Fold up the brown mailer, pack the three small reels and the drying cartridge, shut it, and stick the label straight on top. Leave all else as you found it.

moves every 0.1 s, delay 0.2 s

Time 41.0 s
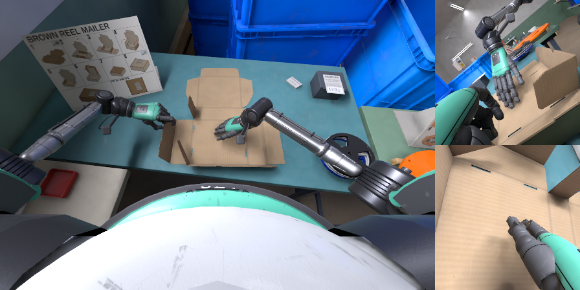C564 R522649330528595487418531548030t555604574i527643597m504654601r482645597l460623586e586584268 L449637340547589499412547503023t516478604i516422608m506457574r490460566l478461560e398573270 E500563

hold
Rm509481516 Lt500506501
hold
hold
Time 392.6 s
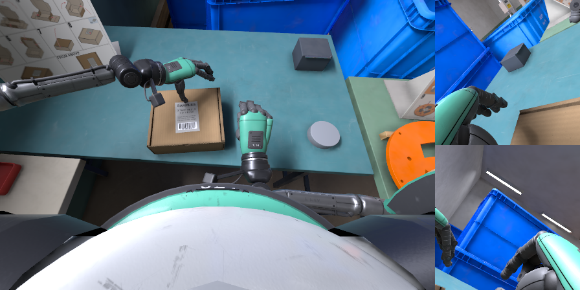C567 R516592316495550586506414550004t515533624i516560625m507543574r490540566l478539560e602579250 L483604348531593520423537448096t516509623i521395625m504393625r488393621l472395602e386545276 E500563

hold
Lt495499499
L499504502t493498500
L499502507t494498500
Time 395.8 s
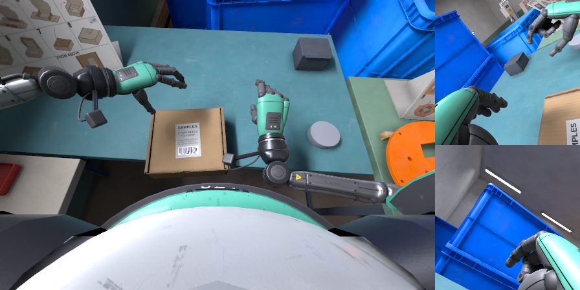C567 R527589327495550586506414550033t515514625i515580625m507544574r490540566l478539560e609571251 L461589327531593521423538449096t515512623i521395625m504393625r488393621l472395602e372532249 E500563

L457485500500500499500
L471490501
hold
L499500500
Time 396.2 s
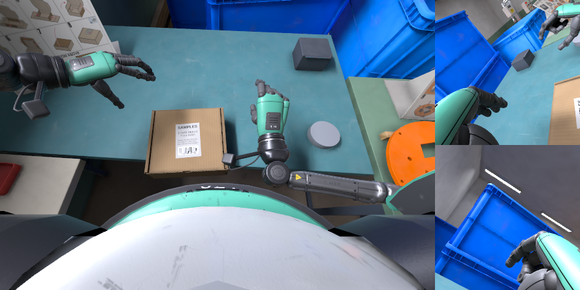C567 R527589327495550586506414550034t515513625i515580625m507544574r490540566l478539560e609571251 L442583327532592521423538449096t515512623i521395625m504393625r488393621l472395602e371524237 E500563

hold
hold
hold
hold
L500501500
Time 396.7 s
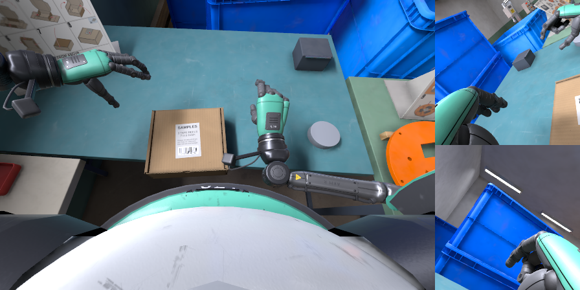C567 R527589327496550586506414550034t515513625i515580625m507544574r490540566l478539560e609571251 L441582327532592521423538449096t515512623i521395625m504393625r488393621l472395602e371524235 E500563

hold
hold
hold
L521508494
L542516488500500501500
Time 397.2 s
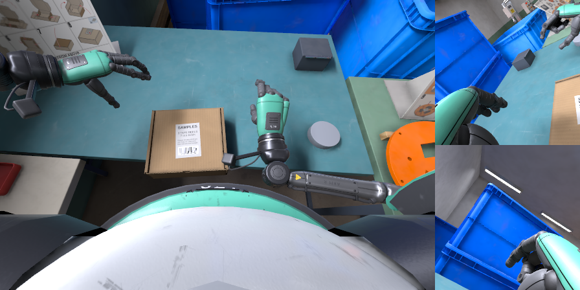C567 R527589327496550586506414550034t515513625i515580625m507544574r490540566l478539560e609571251 L441583327532592521423538449096t515512623i521395625m504393625r488393621l472395602e371524235 E500563

L549518487
L546515488
L543514488
L541514488500501500500
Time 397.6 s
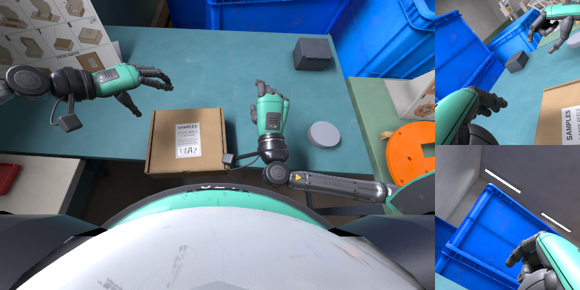C567 R527589327496550586506414550034t515513625i515580625m507544574r490540566l478539560e609571251 L457589323531593520423537449096t515512623i521395625m504393625r488393621l472395602e371527241 E500563

L539514489
L537515489
L534515489
L530514489
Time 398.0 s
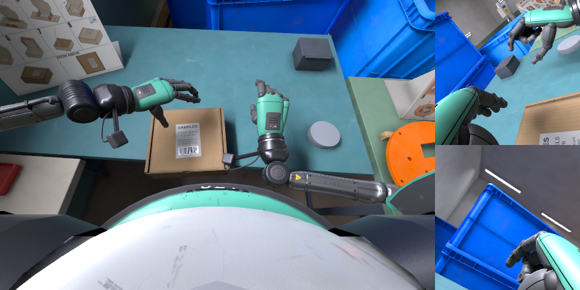C567 R527589327496550586506414550034t515513625i515580625m507544574r490540566l478539560e609571251 L475596318531593520422537449096t515512623i521395625m504393625r488393621l472395602e373536251 E500563

L524513491
L513513494
L504511497
L500506498
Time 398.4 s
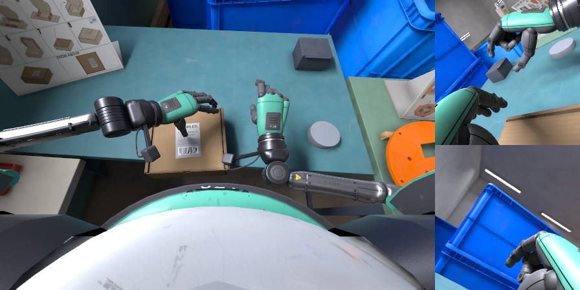C567 R527589327496550586506414550034t515513625i515580625m507544574r490540566l478539560e609571251 L487602314531593520422537449096t515512623i521395625m504393625r488393621l472395602e378547257 E500563

hold
hold
hold
L499501506
L499501515
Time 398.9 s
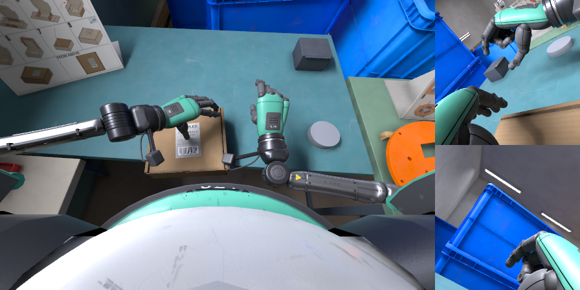C567 R527589327495550586506414550034t515513625i515580625m507544574r490540566l478539560e609571251 L487604313531593520422537449096t515512623i521395625m504393625r488393621l472395602e378550257 E500563

L499501522t499500500
L499501524
L498501525t498499500
L498501524t497498500
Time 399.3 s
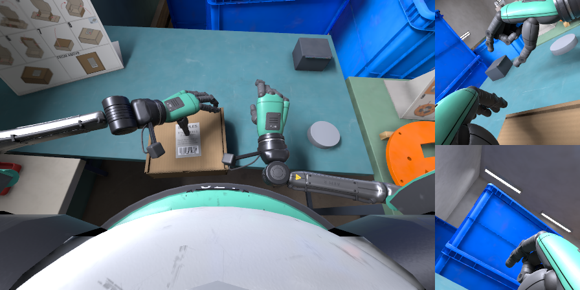C567 R527589327496550586506414550034t515513625i515580625m507544574r490540566l478539560e609571251 L487604318531593520422537449096t517513623i521395625m504393625r488393621l472395602e379550260 E500563

L498502524
L498502524t496497501
L498502525
L498501524t496497501
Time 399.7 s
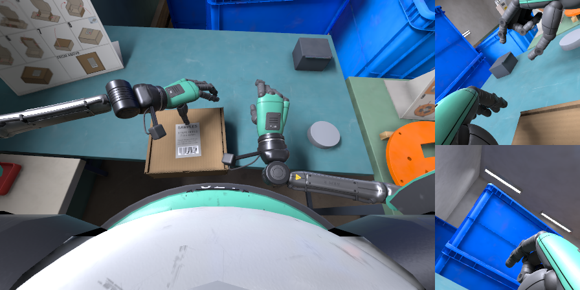C567 R527589327496550586506414550034t515513625i515580625m507544574r490540566l478539560e609571251 L486604328531593519422536449096t517514622i521395625m504393625r488393621l472395602e382549266 E500563

L498501518t496496501
L499501509t496496501
hold
hold
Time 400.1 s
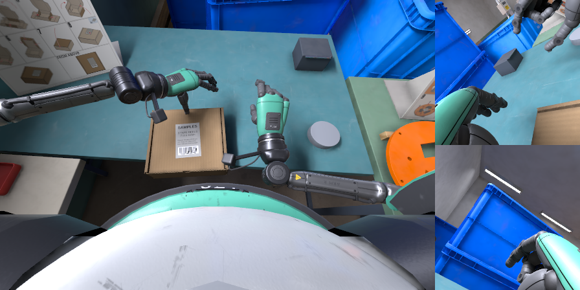C567 R527589327496550586506414550034t515513625i515580625m507544574r490540566l478539560e609571251 L486604337531593519422536449096t516513623i521395625m504393625r488393621l472395602e384548271 E500563

L500502501
L500504501
L500506500
hold
L500506502
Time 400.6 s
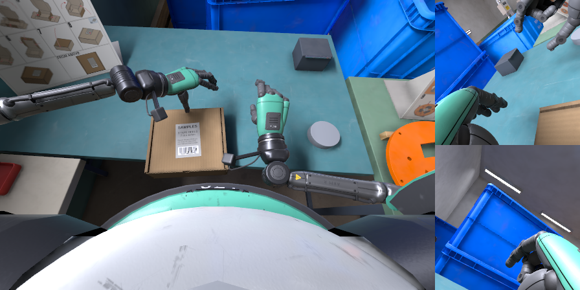C567 R527589327495550586506414550034t515513625i515580625m507544574r490540566l478539560e609571251 L486604338531593520422537449096t515513623i521395625m504393625r488393621l472395602e384548271 E500563

R500500501 L499506510501500499500
L498506519t498497501
L498506525
L498506525t494494501
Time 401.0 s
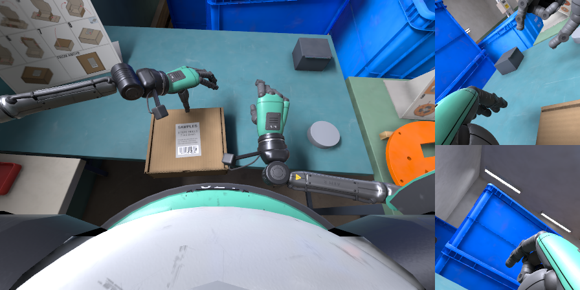C567 R527589327496550586506414550034t515513625i515580625m507544574r490540566l478539560e609571251 L486604339530593519422536448096t517514622i521395625m504393625r488393621l472395602e385548272 E500563

L498505525
L499499524t501501500
L499498522
L499499521t503503500
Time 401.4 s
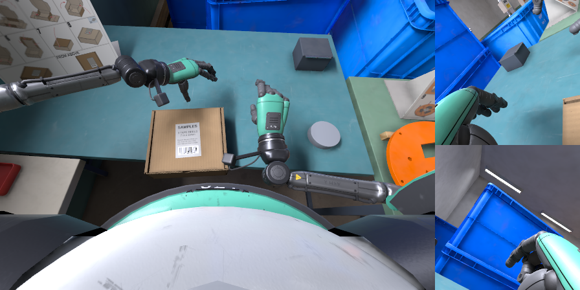C567 R527589327496550586506414551034t515513625i515580625m507544574r490540566l478539560e609571250 L485605350531593520422537449096t512509623i521395625m504393625r488393621l472395602e388547277 E500563

L499499522
L499500521
L499500513
hold
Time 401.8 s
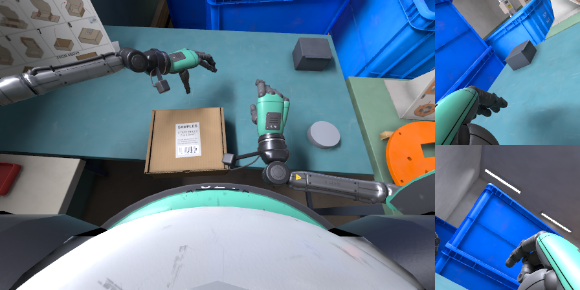C567 R527589327496550586506414550034t515513625i515580625m507544574r490540566l478539560e609571251 L485605359532593520422537449096t515512623i521395625m504393625r488393621l472395602e392548282 E500563

hold
L500500500
hold
L500496500
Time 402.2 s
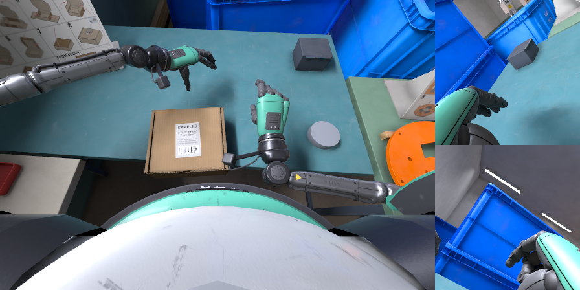C567 R527589327496550586506414550034t515513625i515580625m507544574r490540566l478539560e609571251 L484605362532593520423537449096t515512623i521395625m504393625r488393621l472395602e394549283 E500563

L499477500e495486501
L499460500
L500468500
L501488500
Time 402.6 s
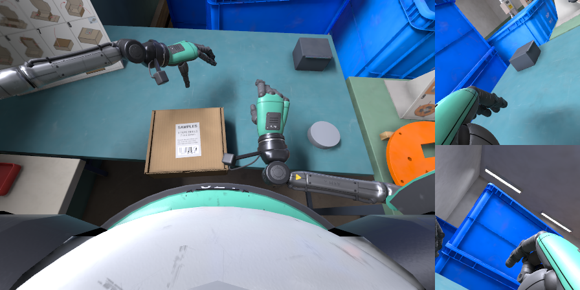C567 R527589327496550586506414550034t515513625i515580625m507544574r490540566l478539560e609571251 L484599362532593520423538449096t515512623i521395625m504393625r488393621l472395602e393546283 E500563

hold
hold
hold
hold
